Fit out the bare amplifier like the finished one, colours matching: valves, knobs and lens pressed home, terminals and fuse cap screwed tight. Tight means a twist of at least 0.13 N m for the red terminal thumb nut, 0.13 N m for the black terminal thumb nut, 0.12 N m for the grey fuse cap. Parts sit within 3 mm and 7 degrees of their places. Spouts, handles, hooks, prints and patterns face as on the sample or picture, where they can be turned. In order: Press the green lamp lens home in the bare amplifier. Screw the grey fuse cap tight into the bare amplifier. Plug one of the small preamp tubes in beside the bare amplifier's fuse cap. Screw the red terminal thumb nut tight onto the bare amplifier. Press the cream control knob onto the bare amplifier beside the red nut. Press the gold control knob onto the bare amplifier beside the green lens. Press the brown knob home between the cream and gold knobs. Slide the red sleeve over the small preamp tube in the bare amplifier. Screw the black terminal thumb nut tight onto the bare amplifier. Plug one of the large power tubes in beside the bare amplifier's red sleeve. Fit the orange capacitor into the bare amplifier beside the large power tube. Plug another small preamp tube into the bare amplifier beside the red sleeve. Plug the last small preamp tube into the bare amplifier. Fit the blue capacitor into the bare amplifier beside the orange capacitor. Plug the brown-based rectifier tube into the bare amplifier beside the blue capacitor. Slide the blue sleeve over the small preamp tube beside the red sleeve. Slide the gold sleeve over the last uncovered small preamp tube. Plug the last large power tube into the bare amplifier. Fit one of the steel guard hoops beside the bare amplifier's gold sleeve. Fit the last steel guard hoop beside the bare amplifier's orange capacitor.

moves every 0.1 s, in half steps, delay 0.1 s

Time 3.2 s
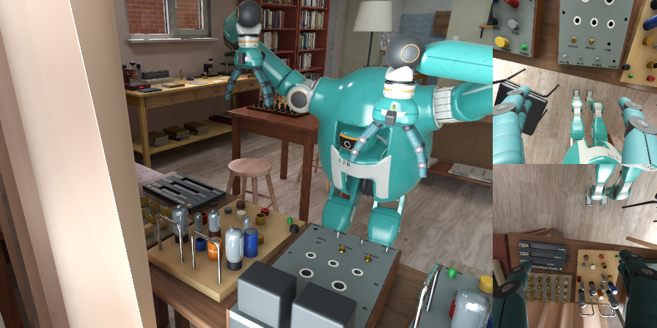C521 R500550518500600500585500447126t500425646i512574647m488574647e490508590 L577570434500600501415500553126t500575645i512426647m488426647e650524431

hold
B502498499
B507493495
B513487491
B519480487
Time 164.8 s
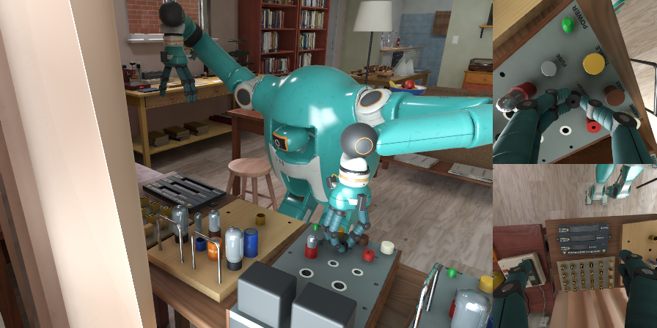C521 R444551531500600500575500433126t500425646i512574647m488574647e447507604 L553611417498600500595502530011t500515645i512486647m488487646e628542422

Lt500502500i500497500m500497500
L500500498500496500500t500502499i500496499m500496499
L500500498500490500500t500505500i500493500m500492500
L500500500500466500500t500506500
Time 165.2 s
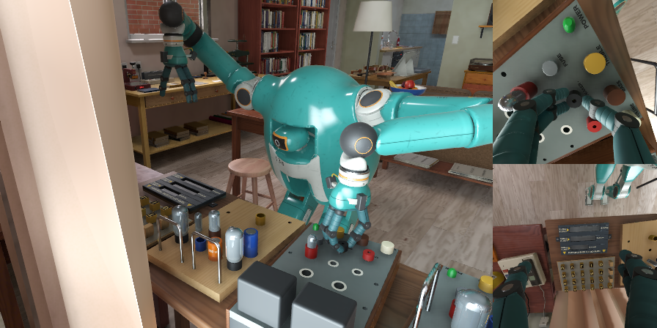C521 R444551531500600500575500433126t500425646i512574647m488574647e447507604 L552611417498600500594502533020t500519645i512482646m488483646e627542422

L500500502500440500500t500506500
L500500502500416500500t500502500
L498500500500404500500
L498500500500400502500
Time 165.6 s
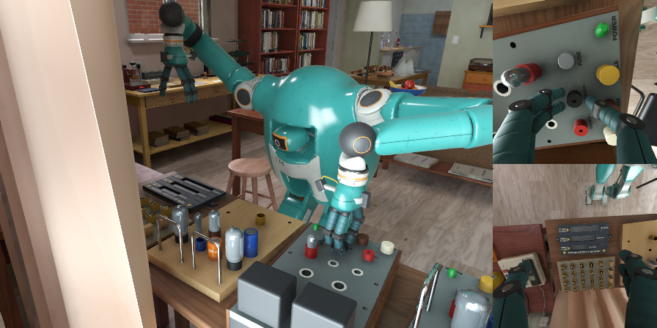C521 R444551531500600500575500433126t500425646i512574647m488574647e447507604 L552611417499600499561501579029t500524645i512478647m488478646e627543422

L500500500500398502500e498494500
L500500502500396502500
L498500500500396502500
L498500500500398500500
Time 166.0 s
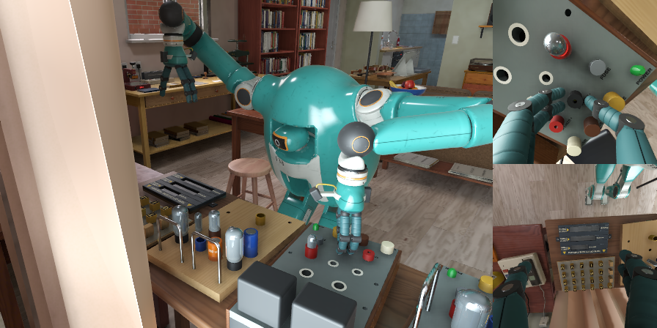C521 R444551531500600500575500433126t500425646i512574647m488574647e447506604 L552611417500600499488501599028t500523645i512478647m488478646e627543422

L498500500500398500500
L498500500500396502500
L500500500500396502500
L500500498500398502500e494496499
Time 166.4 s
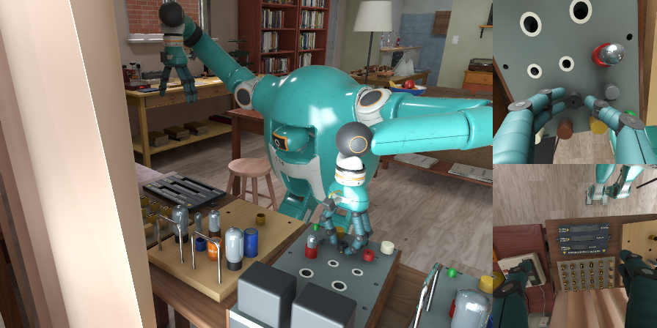C521 R444551531500600500575500433126t500425646i512574647m488574647e447506604 L552611417501600499422501562028t500523645i512478647m488478646e626544421

L500500498500396500500
L500500498500396500500
L500502500500398502500
L500500498500398502500
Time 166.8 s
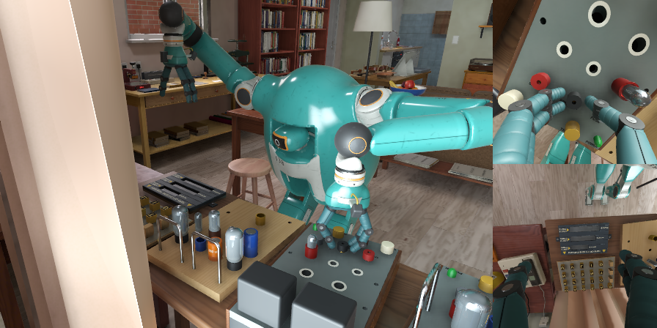C521 R444551531500600500575500433126t500425646i512574647m488574647e447506604 L552611417501600500401501490028t500523645i512478647m488478646e625543421

L500498498500398500500
L500498498500398500500
L500500500500398502500e503490503
L502500500500396502500
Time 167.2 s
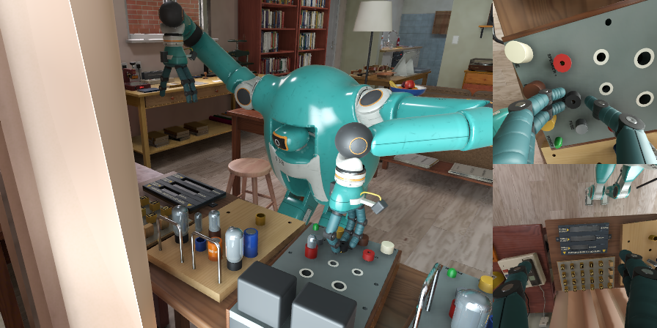C521 R444551531500600500575500433126t500425646i512574647m488574647e447507604 L552611417501600501436501423028t500523645i512478647m488478646e625543421

L502500500500398500500
L502500500500398500500
L502502500500396500500
L502500500500396502500
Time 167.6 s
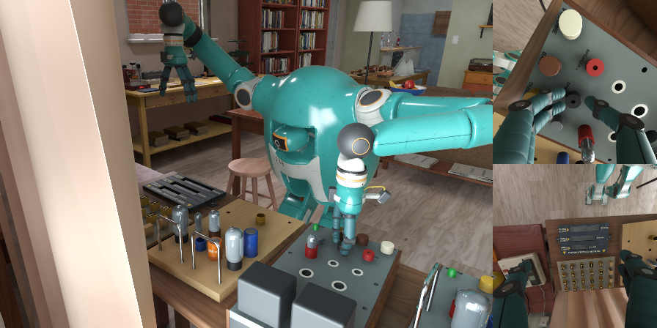C521 R444551531500600500575500433126t500425646i512574647m488574647e447507604 L552611416500600501499501400028t500523645i512478647m488478646e626542422

L500500500500398502500
L500500502500398500500
L500500502500400500500
L500500500500410502500
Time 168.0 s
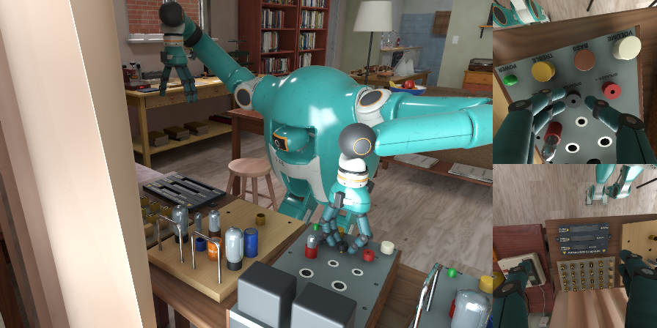C521 R444551531500600500575500433126t500425646i512574647m488574647e447507604 L552611417500600501575501434028t500523645i512478647m488478646e627542422

L502500500500426502500e503490503
L502500500500458500500
L500498500500486500500
hold
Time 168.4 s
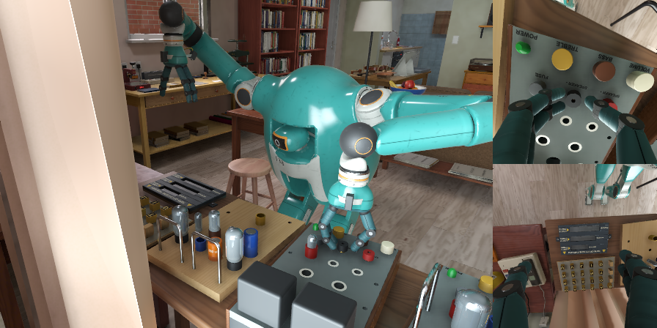C521 R444551531500600500575500433126t500425646i512574647m488574647e447506604 L552611417499600501593501464028t500523645i512478647m488478646e627541422

L500500500
Lt500496500i500504500m500504500
Lt500495500i500505500
Li500505500m500505500
Lt500495500i500505500m500505500
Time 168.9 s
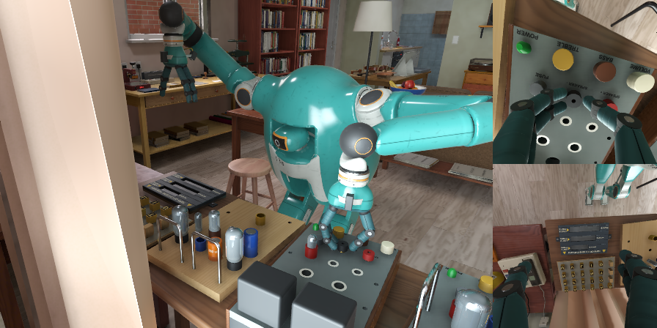C521 R444551531500600500575500433126t500425646i512574647m488574647e447507604 L552611417499600501593501464020t500519645i512482647m488482646e627541422

Lt500495500i500505500m500505500
Li500506500m500505500
Lt500501500i500500499m500505500
Lt500498499i500502499m500501500
Lt500486494i500512495m500509496
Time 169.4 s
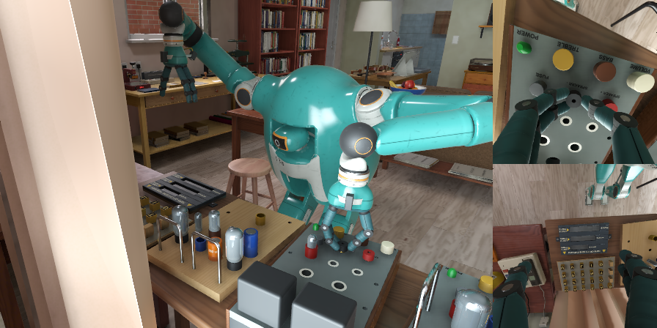C521 R444551531500600500575500433126t500425646i512574647m488574647e447506604 L552611417499600501593501464016t500518646i512484647m488486647e627541422

Lt500474487i500521491m500517491
L500500500500504500500m500518492
L500500500500530500500i500519492
L498498500500560500500m500516493
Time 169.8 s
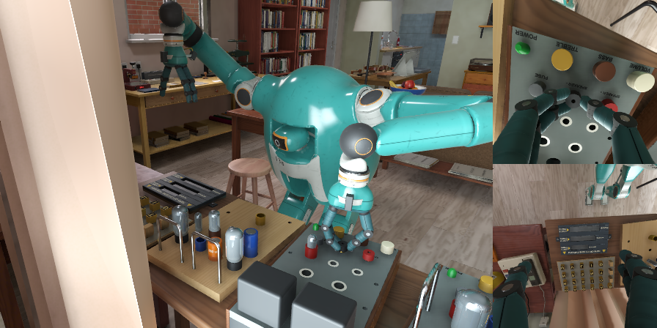C521 R444551531500600500575500433126t500425646i512574647m488574647e447507604 L552611417499600501589502455011t500515645i512485646m488488646e627541422

L498498500500582498500
L498500500500596498500t500477489
L498500500500602498500t500474486i500521490m500519491
L498498500500602500500t500476487i500520491m500518492
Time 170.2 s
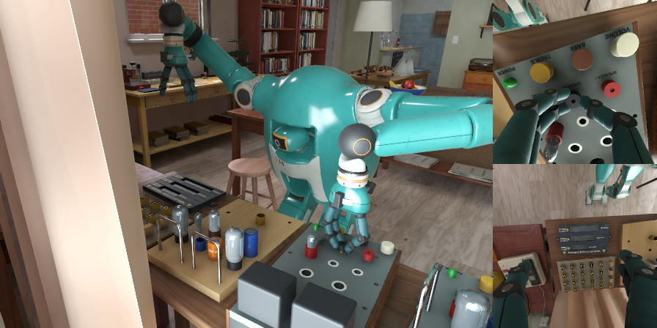C521 R444551531500600500575500433126t500425646i512574647m488574647e447506604 L552611416500600501541501409011t500514645i512485646m488487646e626543422

L498498500500602500500t500473485i500523490m500520490
L498500500500602498500t500470483i500525488m500522489e498496498
L498500502500604498500t500469481i500526487m500524488
L500498502500604500500
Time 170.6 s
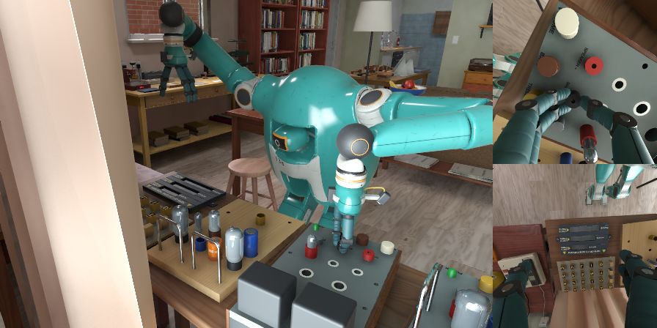C521 R444551531500600500575500433126t500425646i512574647m488574647e447507604 L552611417501600501475502403010t500514645i512486646m488488646e625543421

L500498502500602500500
L500498502498602498500
L500498502498604498500
L502500502500602500500
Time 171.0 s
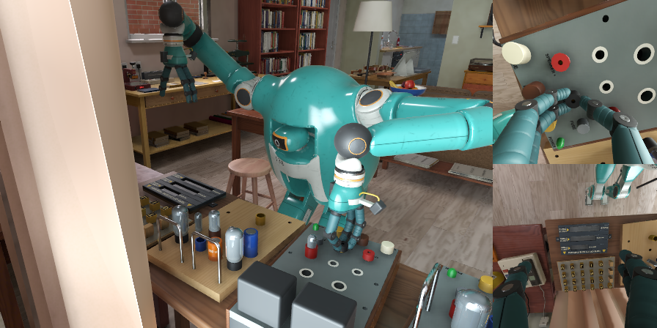C521 R444551531500600500575500433126t500425646i512574647m488574647e447507604 L551611417502600500414501449010t500514644i512486646m488488646e625543421

L502500500500602500500
L502498500500602498500
L502498500500604498500e502494502
L502500500500604500500
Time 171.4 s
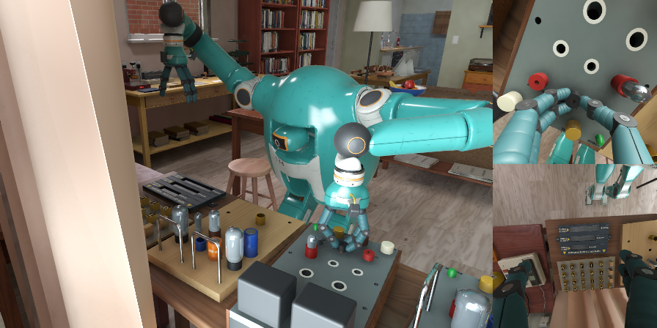C521 R444551531500600500575500433126t500425646i512574647m488574647e447506604 L552611418502600500406502533010t500514644i512486646m488488646e625544421

L504498499500602500500
L503498497500602500500
L502500498500604500500
L502500498498602500500
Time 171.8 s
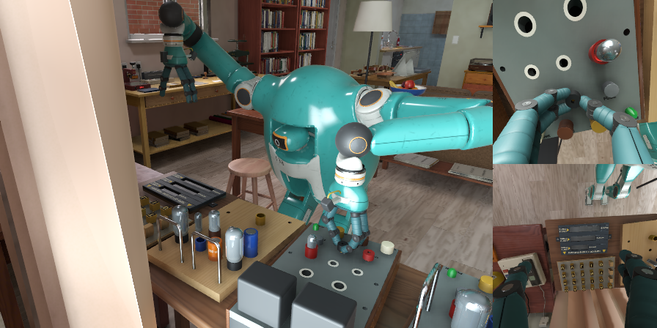C521 R444551531500600500575500433126t500425646i512574647m488574647e447506604 L552611418500600499456501590010t500514644i512486646m488488646e626543422

L502498498498602500500
L501498496500604498500e505490503
L501500496500604498500
L501500496500602500500
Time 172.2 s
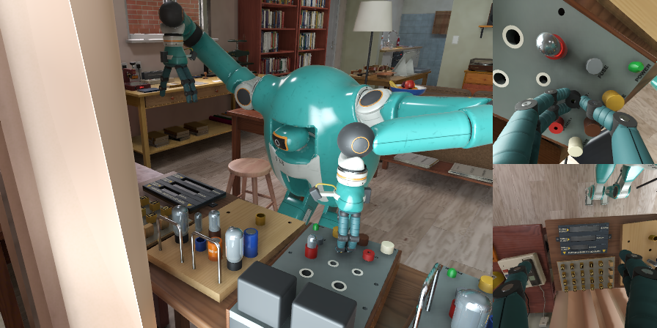C521 R444551531500600500575500433126t500425646i512574647m488574647e447507604 L552611418500600499531501595010t500514644i512486646m488488646e627542422

L499500496500602500500
L499500496500600498500
L499500496500590500500
L499500496500574500500
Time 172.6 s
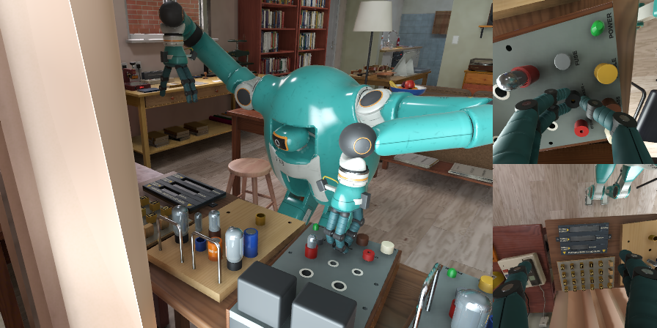C521 R444551531500600500575500433126t500425646i512574647m488574647e447506604 L553611417499600500583501556010t500514644i512486646m488488646e627542422

L498498498500542500500
L500500500500494500500
hold
L500500500500496500500
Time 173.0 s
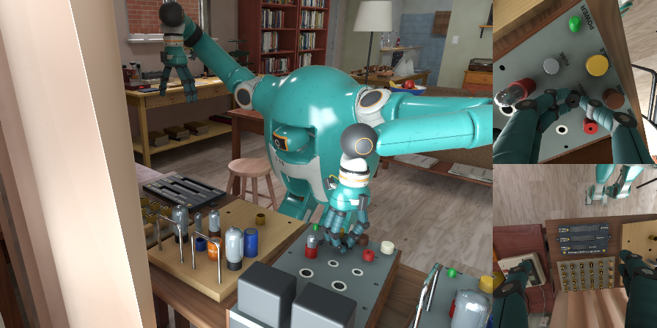C521 R444551531500600500575500433126t500425646i512574647m488574647e447507604 L553611417498600500591501542010t500514644i512485646m488488646e628543422

hold
hold
L500500500500498500500t500474486i500523490m500520491
L500500500500494500500t500488495i500510496m500509496
Lt500501500i500499500m500499500
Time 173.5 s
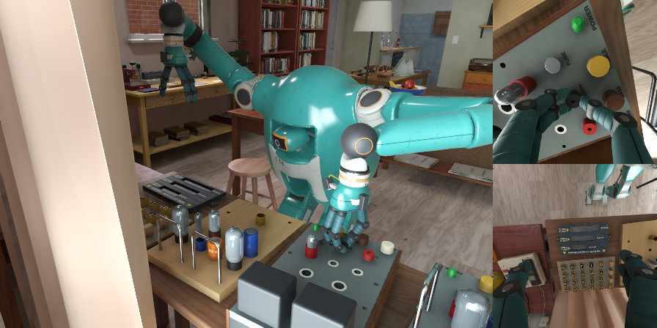C521 R444551531500600500575500433126t500425646i512574647m488574647e447507604 L553611417498600500590502543010t500514644i512485646m488488646e628542423

Lt500502500i500498500m500498500
Lt500503500i500497500m500497500
L500500500t500503500i500497500m500497500
L500490500t500511500i500490500m500487500
L498474500t500515500i500483499m500479500
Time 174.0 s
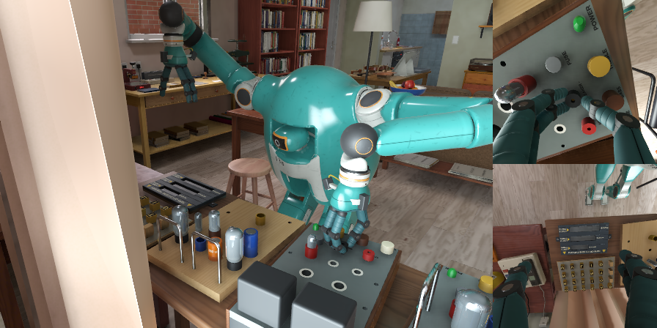C521 R444551531500600500575500433126t500425646i512574647m488574647e447507604 L553611417499600500590501544018t500518645i512481647m488485646e628542423

L494450501500496500500i500487500m500483500
L486434501500488500500t500507500i500493500m500491500
L453440500500470500500m500499500
L418458499500452500500
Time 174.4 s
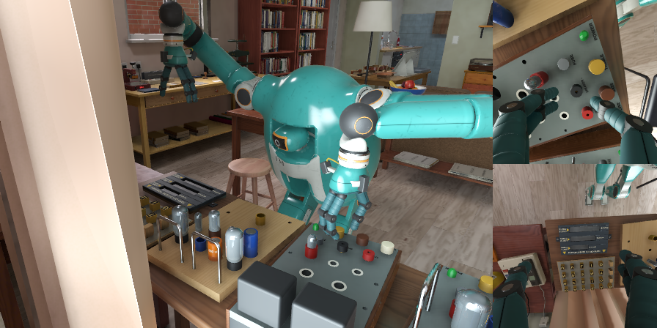C521 R444551531500600500575500433126t500425646i512574647m488574647e447506604 L548598417498600499584502554047t500532645i512468646m488467646e624542421

L399476497500442500500e397530459
L393488496500438502500
L393494498498436502500
L393496498498436500500
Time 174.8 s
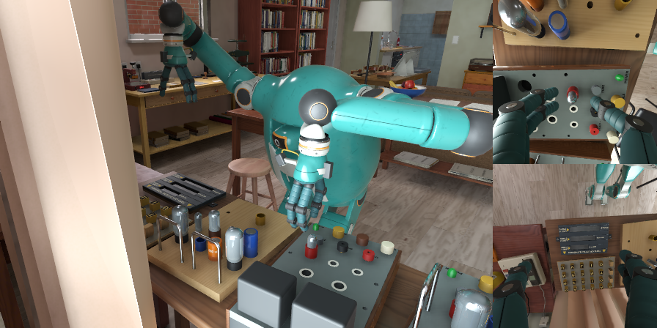C521 R444551531500600500575500433126t500425646i512574647m488574647e447506604 L528595417499600499557501582047t500532645i512468646m488468646e606546414

L391494499498438500500
L391494499498438500500
L395502498498438500500
L401514497498442502500
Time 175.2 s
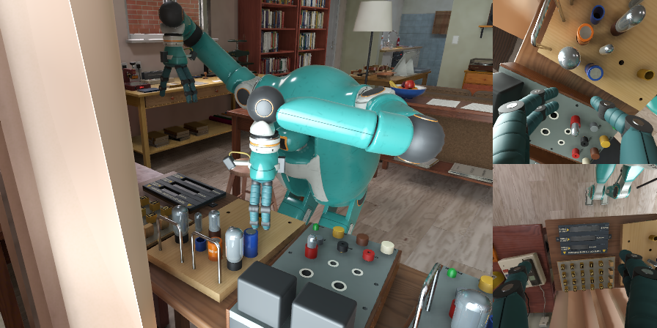C521 R444551531500600500575500433126t500425646i512574647m488574647e447506604 L504594416501600498513502599047t500532645i512468647m488468646e581550413

L434540498498460502500
L469560498498480500500
L494556499498492500500
L500536500
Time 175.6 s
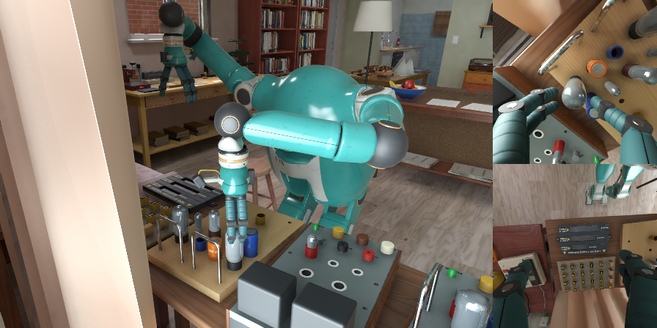C521 R444551531500600500575500433126t500425646i512574647m488574647e447506604 L492603416502600497487503599047t500532645i512468647m488468646e566554416

L502516500
L500504500
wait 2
Lt500497500i500504500m500504500
Lt500496500i500505500
Li500505500m500504500
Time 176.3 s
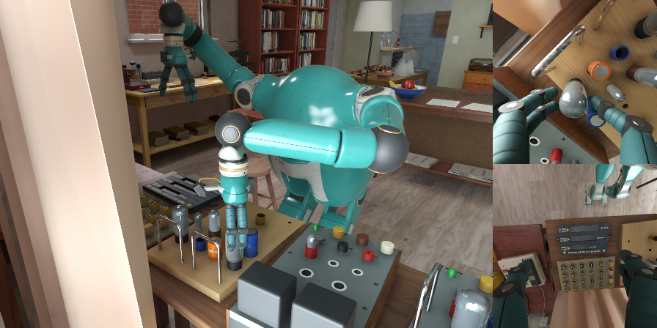C521 R444551531500600500575500433126t500425646i512574647m488574647e447506604 L492606416501600497487503599046t500532645i512468647m488469646e566556416

Lt500496500i500505500m500504500
Lt500496500i500505500m500504500
Li500505500m500504500
Lt500496500i500505500m500504500
Lt500501500i500499500m500504500
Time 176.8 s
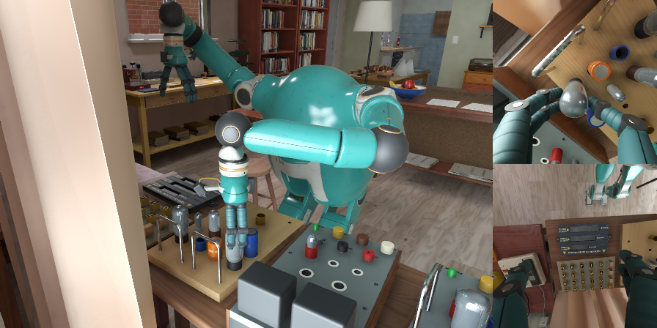C521 R444551531500600500575500433126t500425646i512574647m488574647e447506604 L492606416501600497487503599033t500526645i512475647m488475646e566556416

Li500499500m500504501
Lt500494498i500506498m500504499
Lt500480493i500516495m500512496
Lt500477492i500518495m500514495
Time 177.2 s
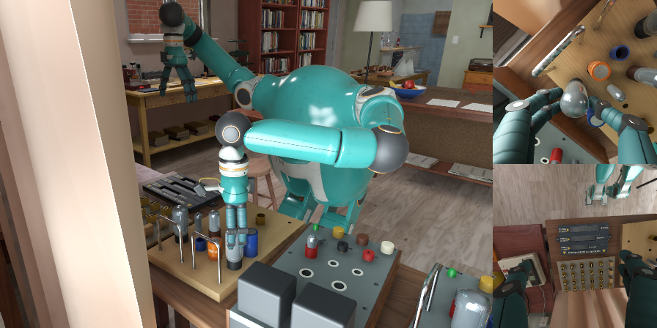C521 R444551531500600500575500433126t500425646i512574647m488574647e447506604 L492606416501600497487503599033t500527645i512476647m488478647e566556416

Lt500477492i500517495m500515495
L500490500t500477491i500518494m500517494
L502478500i500519494
L509458494
